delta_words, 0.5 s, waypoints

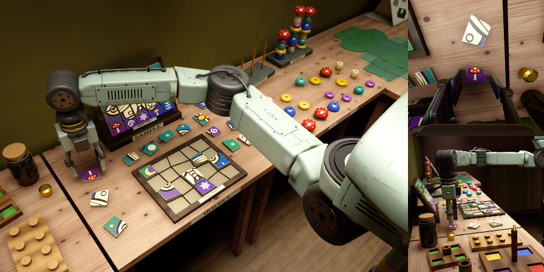R -286 684 595, 1 100 0, -87 1 -49, 57. Base. Camera 1418, 2 69 73, 100 -3 0

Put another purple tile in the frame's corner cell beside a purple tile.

R right 1 down 22 tipaway 0 B500500500
